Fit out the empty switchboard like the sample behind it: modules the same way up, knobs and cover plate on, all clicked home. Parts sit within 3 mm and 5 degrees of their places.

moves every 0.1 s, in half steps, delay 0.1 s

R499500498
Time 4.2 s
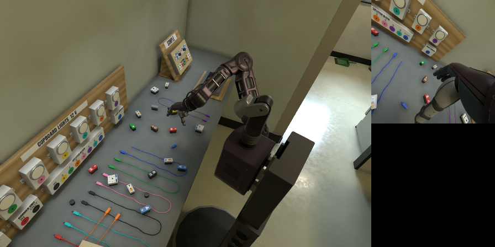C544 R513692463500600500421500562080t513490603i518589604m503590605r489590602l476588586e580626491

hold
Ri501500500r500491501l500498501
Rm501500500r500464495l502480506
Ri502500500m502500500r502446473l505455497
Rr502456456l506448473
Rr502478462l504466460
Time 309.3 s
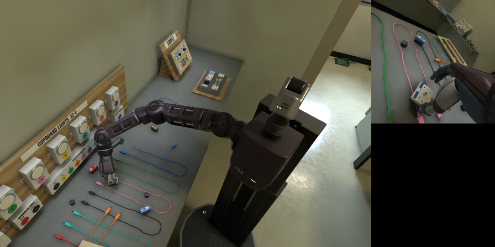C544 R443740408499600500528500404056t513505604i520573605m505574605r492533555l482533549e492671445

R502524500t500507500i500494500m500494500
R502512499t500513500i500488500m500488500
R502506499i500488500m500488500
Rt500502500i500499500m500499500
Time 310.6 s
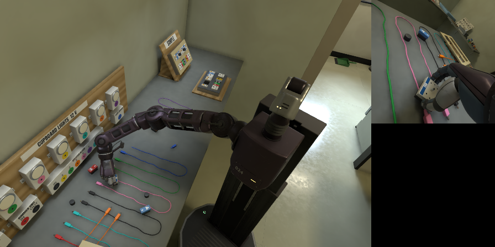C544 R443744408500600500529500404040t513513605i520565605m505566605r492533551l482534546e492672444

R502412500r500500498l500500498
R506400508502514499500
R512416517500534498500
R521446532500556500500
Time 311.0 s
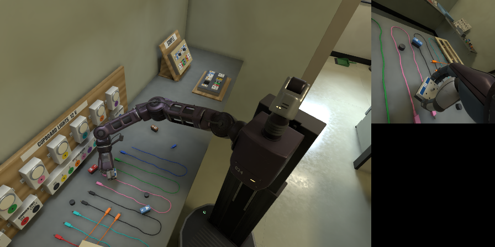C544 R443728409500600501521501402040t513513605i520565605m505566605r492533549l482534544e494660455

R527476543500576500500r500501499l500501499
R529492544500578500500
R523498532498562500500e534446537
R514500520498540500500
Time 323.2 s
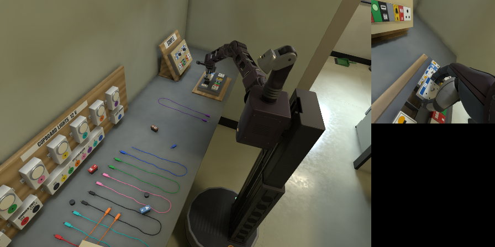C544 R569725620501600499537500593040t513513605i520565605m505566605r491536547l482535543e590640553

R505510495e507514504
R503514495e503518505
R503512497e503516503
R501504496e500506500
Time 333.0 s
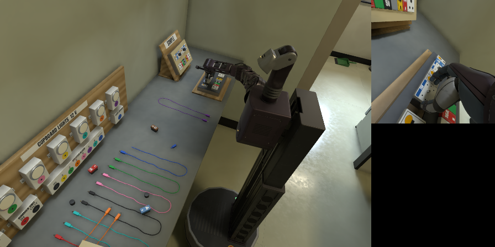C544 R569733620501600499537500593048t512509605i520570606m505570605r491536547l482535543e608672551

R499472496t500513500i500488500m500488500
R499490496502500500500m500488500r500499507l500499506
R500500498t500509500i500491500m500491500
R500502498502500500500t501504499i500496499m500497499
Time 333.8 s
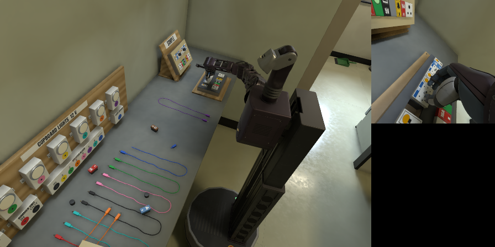C544 R569730619501600501537499593015t513526604i520553605m505554605r491534555l482533550e610671552

R500510498t500504499i500497500m500498500r500500499
R499518498t500498501i500502501m500501501r500500501l500500501
R500522498t500504499i500498499m500497499r500500499l500500499
R501522496t500498501i500501500m501500500r500500501l500500501
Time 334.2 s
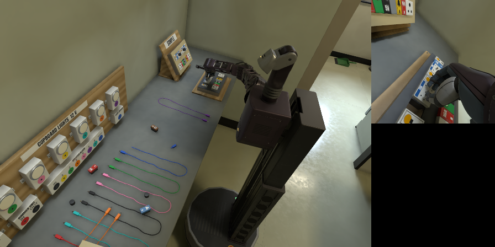C544 R569733620500600501537499593012t513528604i520553605m505553605r492534555l482533550e609673551

R501520496
R501518496l500500501
R500524498t500496501i500501501m500501501
R500530498
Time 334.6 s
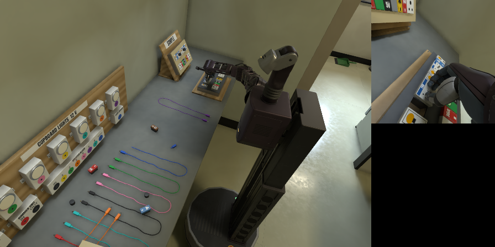C544 R569735619500600502537498593010t513529604i520552605m506552605r492534556l482533551e608674551

R499530498499500498500t499495502
R499526498t499491502i500505501m500505501
R499508498t499490502i500506501m500506501
R499492498t499489502i501506501m500506501
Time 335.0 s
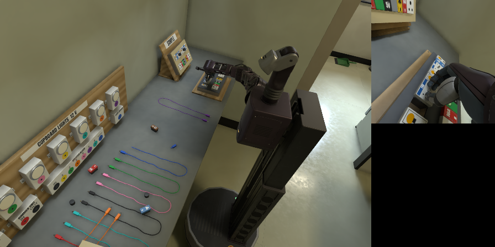C544 R569735619500600502537498593012t513529604i519553605m505554605r492534556l482533550e608674551

R499488498t499488502i501506501m500505501
R499488494t499491501i500502500m500501500
Rt500500499i500499499m500499499
Rt500504499i500498499m500498499
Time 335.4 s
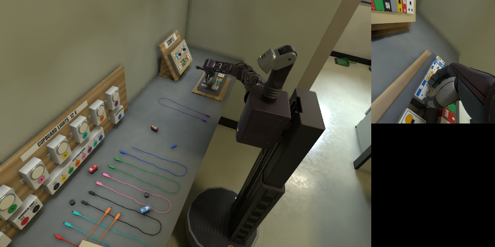C544 R569733619501600501537498593027t512517605i520558606m505558606r492534556l482533550e609673551

Rt501505499
Ri500499500m500499500
hold
R500500500t500501500
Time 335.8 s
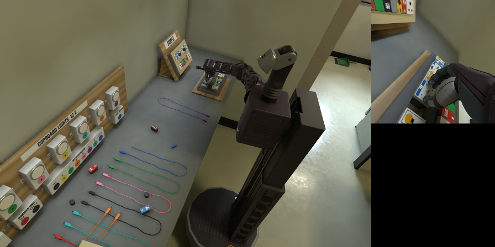C544 R569733619501600501537498593021t513522604i520556605m505556605r492534556l482533550e609673551

hold
hold
hold
R499482498
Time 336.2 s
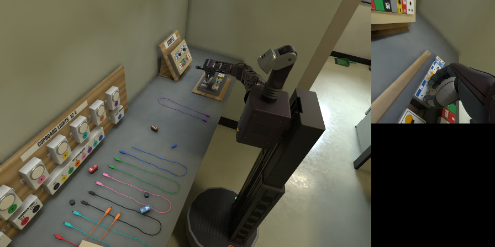C544 R569734620501600501537498593021t513522604i520556605m505556605r492534556l482533550e609673551

R497466493500498500500t500494500i500506500m500506500
R491450479498488500500t500482500i500518500m500518500
R479446458497472497500t500483500
R461462429497450493500m500511500
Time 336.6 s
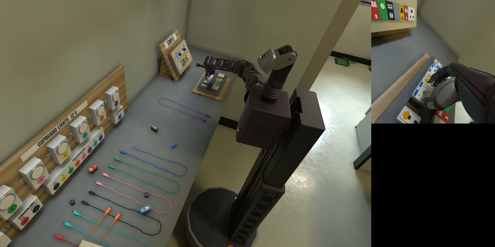C544 R567725616502600501528499596047t513510605i520570606m505570605r492534556l482533550e614666553

R446484401498430491500
R438500382496420489500
R435506378499418487500
R436508380501418488500
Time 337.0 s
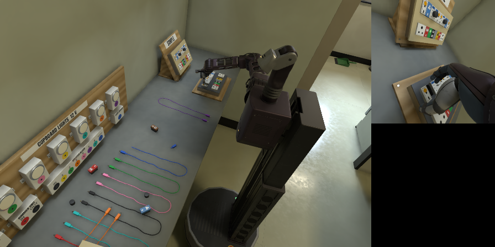C544 R556723595509600503477499597056t513505604i520574605m505573605r492534556l482533550e618654554

R439506385502420490500
R452504406502436492500
R464502434501454496500
R479500466500476498500
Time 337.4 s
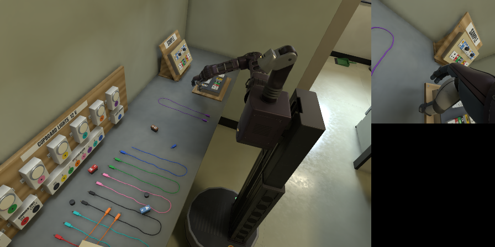C544 R546724576512599510436500577056t513505604i520574605m505573605r492534556l482533550e619654554

R493500486
R499500496
hold
hold
B501501503
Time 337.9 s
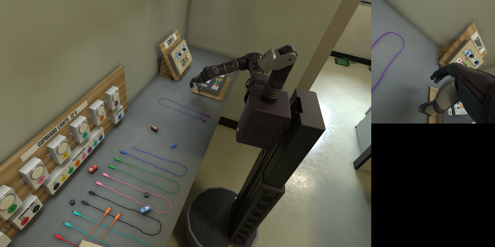C544 R545724575512599510433500574056t513505604i520574605m505573605r492534556l482533550e618655554

B503506512
B505512524
B508519537
B511524548
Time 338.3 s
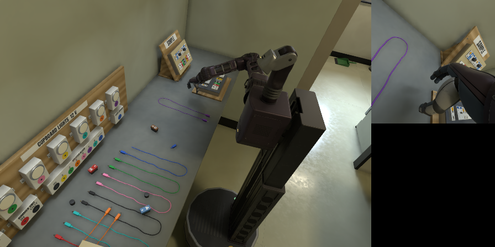C544 R536725569511599511430500571056t513505604i520574605m505573605r492534556l482533550e608655550

B513530558
B514533566
B515537573
B516538576
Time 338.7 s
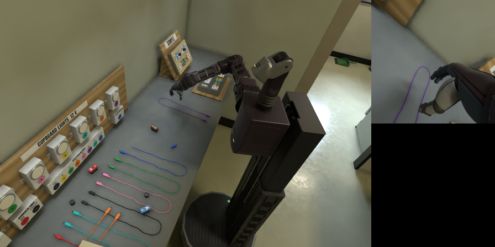C544 R505724541509599513418500557056t513505604i520574605m505573605r492534556l482533550e577655534

B516539577
B516539577
B515537572
B514534568
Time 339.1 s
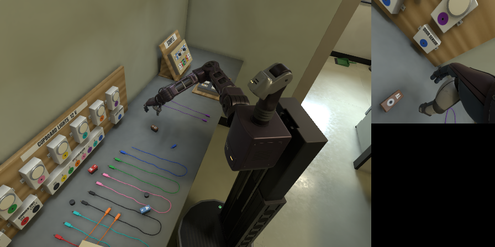C544 R473724498506599515407500537056t513505604i520574605m505573605r492534556l482533550e545655509

B512530560
B511526552
B509520540
B507514528
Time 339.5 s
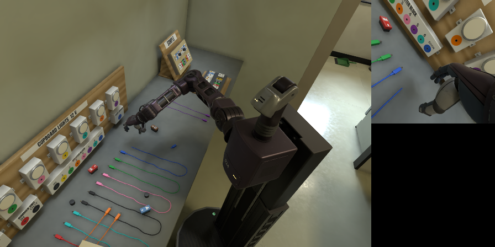C544 R455724460504599516402500520056t513505604i520574605m505573605r492534556l482533550e527655487

B503507515
hold
hold
hold
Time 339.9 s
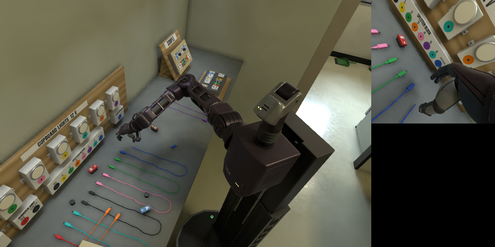C544 R453725454503599516401500517056t513505604i520574605m505573605r492534556l482533550e524655484

hold
hold
hold
hold
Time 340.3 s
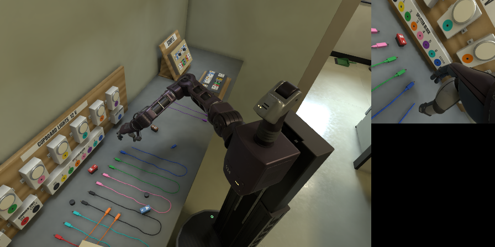C544 R454724454503599516401500517056t513505604i520574605m505573605r492534556l482533550e524655484

hold
R485500484502486500500
R465500465504468499500
R438502440508446500500
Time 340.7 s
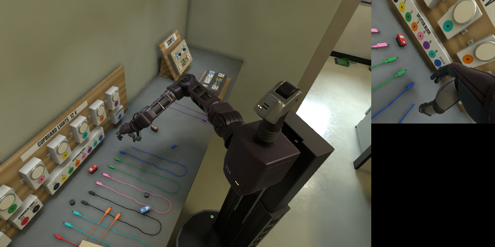C544 R452725453502599517401500511056t513505604i520574605m505573605r492534556l482533550e524660483

R420504423510430502500
R407506414512420503500
R406506412511418505500
R406506412509416506500
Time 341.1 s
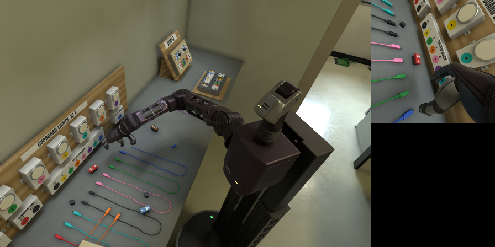C544 R435726438492597522407501463056t513505604i520574605m505573605r492534556l482533550e514677471

R411510417508420508500
R429522434506436510500
R455536454503458507500
R478540478501478504500
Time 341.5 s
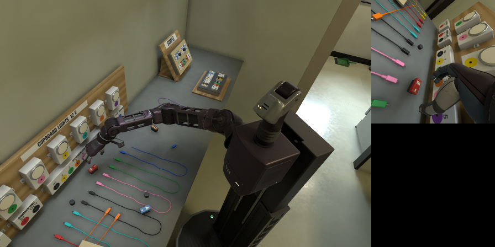C544 R418729423477596519436500423056t513505604i520574605m505573605r492534556l482533550e503682454

R496532493
R502518500
hold
hold
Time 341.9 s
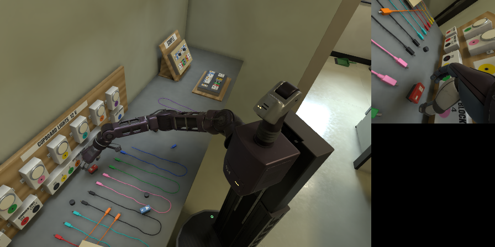C544 R416735421475595518441500419056t513505604i520574605m505573605r492534556l482533550e502684451

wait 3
R504498501
hold
R504498499
hold
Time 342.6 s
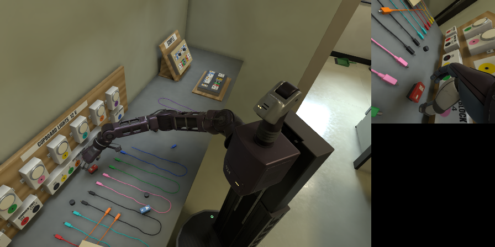C544 R416735421475595518441500419056t513505604i520574605m505573605r492534556l482533550e502684451

hold
hold
R502508499500496500500
R500518498502492500500
R500532498502492500500
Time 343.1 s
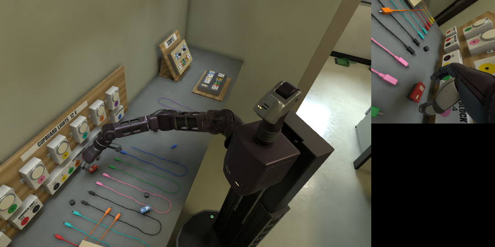C544 R416736421475595518443500418056t513505604i520574605m505573605r492534556l482533550e502685450

R500540498500492500500
R502536499
R502524500t500507500i500494500m500494500
R502512499t500513500i500488500m500488500
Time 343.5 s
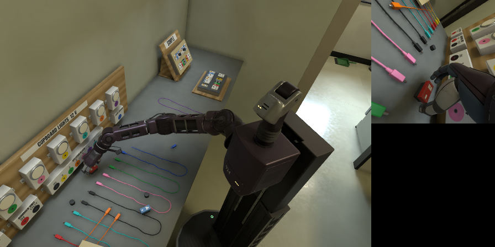C544 R416744421474595517446500416056t513505604i520574605m505573605r492534556l482533550e501687446

Ri500488500m500488500
R502500499t500502500i500499500m500499500
Rt500506499i499500500m500500499r500500499l500500499
Rt501511498i499498499m500498498r500500497l501500498
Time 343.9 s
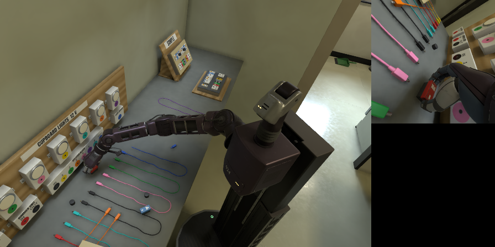C544 R416745421474595517446500416041t512513604i520567605m506566605r492534555l482533550e501687446

Rt501512498i499495499m500495498
Rt501511498i500492499m500492498l501500498
Rr500500498l501500498
Rm499493499r500500498
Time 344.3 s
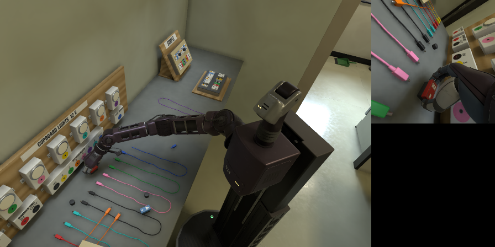C544 R416745421474595517446500416039t513513604i520565605m506565605r492534553l483533548e501687446

R502490499t501512498i499494499r500500498l500500498
R502476499
R502448499r500500498l500500498
R502416499
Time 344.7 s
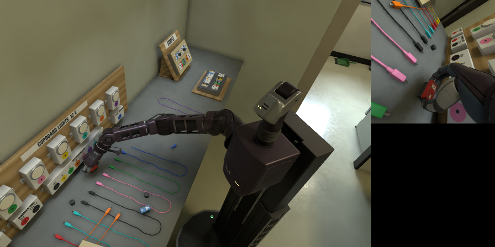C544 R416740421474595517446500416039t513513604i520565605m505565605r492534551l482533546e502686448

R517404498
R542412498r500501498l500501498
R572440499e541468580
R601470497e557466590
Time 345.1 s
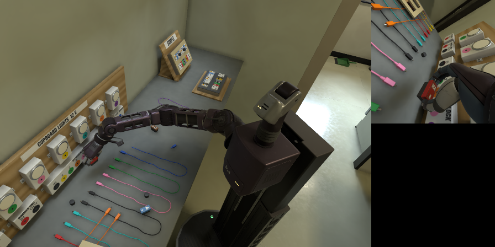C544 R423724421474595517446500416039t513513604i520565605m505565605r492534549l482534544e506679461

R608492495e559466580
R590500495t500512499r500501499l500501499e544470556
R555500495e524478530
hold
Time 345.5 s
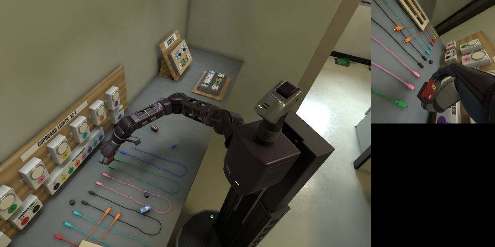C544 R440722421473595517446500416039t512513604i520565605m505565605r492535547l482535543e515673473

hold
hold
R502500499
hold
B498497495
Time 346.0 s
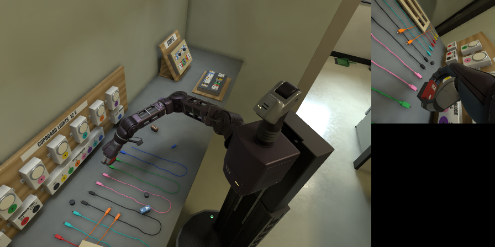C544 R441723420474595517446500416039t512513605i520565605m505565605r492535547l482535543e516673474

B495491487
B490485477
B486479467
B482473458
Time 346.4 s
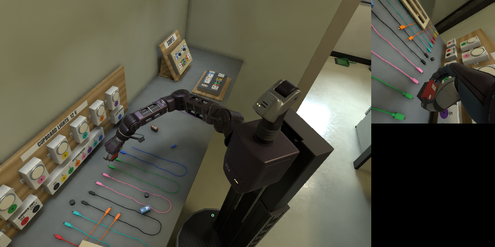C544 R443723432475595518442500418039t512513605i520565605m505565605r492535547l482535543e522673485

B479468450
B476464443
B473460436
B470457431
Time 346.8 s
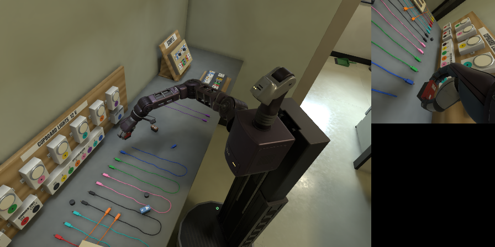C544 R456723472478595522430500428039t512513605i520565605m505565605r492535547l482535543e543673513

B467453425
B466452422
B465450419
B464449418
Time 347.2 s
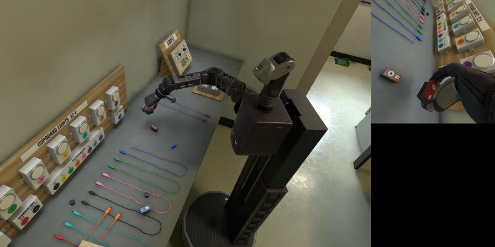C544 R489723532484595526414500448039t512513605i520565605m505565605r492535547l482535543e580673546

B463448417
B464450419
B465451420
B467454425
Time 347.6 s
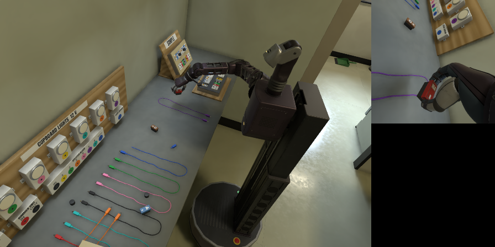C544 R528723574490595529405500468039t512513605i520565605m505565605r492535547l482535543e625673570

Rt499513498m500495499r499501499 B469455429
B472459435
B475463441
B478468448
